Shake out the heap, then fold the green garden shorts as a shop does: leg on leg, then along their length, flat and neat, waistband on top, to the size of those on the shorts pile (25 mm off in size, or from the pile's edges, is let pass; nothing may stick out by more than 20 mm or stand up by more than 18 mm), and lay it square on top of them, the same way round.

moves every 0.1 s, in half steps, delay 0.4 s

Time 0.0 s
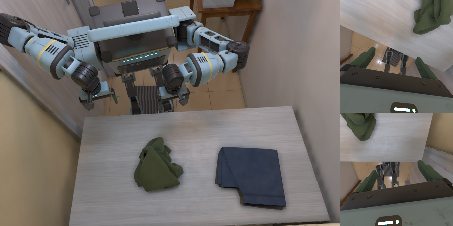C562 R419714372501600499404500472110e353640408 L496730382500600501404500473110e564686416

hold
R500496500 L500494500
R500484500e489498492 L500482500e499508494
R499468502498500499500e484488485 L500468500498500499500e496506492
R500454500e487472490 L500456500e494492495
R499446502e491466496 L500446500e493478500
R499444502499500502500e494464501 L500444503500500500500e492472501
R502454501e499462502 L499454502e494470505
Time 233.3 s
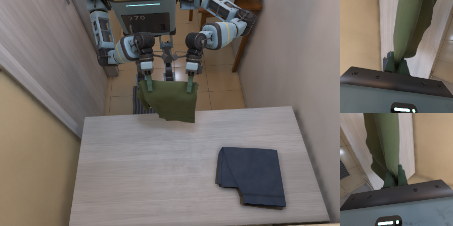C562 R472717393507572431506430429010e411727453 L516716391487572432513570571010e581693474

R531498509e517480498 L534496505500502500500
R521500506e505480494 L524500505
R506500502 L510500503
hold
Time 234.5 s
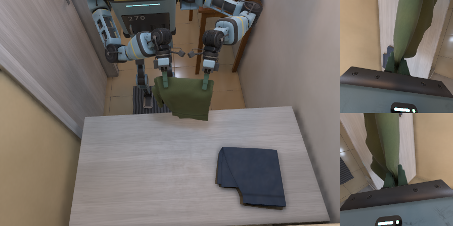C562 R487717397505572430505430428010e424721454 L531717393485572432515569570010e591692486

hold
hold
hold
hold
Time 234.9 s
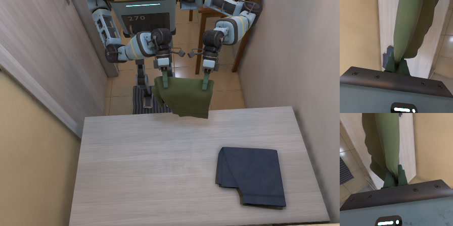C562 R487717397505572430505430428010e424721454 L531717393485572432515569570010e591692486

hold
hold
hold
hold
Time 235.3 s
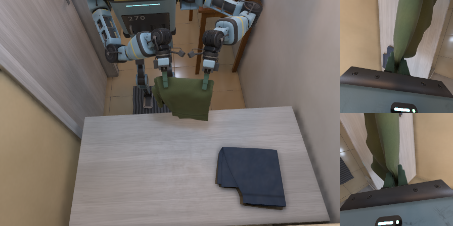C562 R487717397505572430505430428010e424721454 L531717393485572432515569570010e591692486

hold
hold
hold
hold
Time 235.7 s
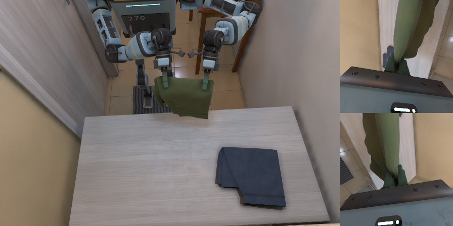C562 R487717397505572430505430428010e424721454 L531717393485572432515569570010e591692486

hold
hold
hold
hold
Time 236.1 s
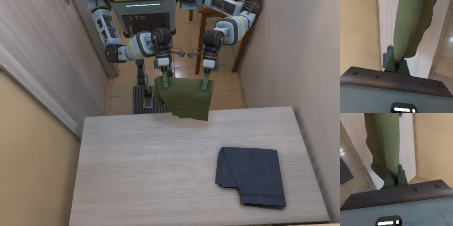C562 R487717397505572430505430428010e424721454 L531717393485572432515569570010e591692486

hold
hold
hold
hold
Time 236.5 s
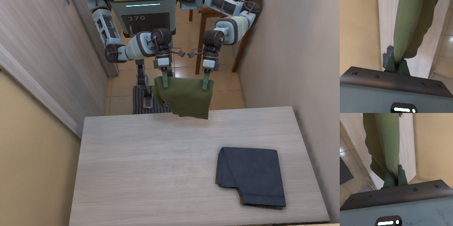C562 R487717397505572430505430428010e424721454 L531717393485572432515569570010e591692486

hold
hold
hold
hold
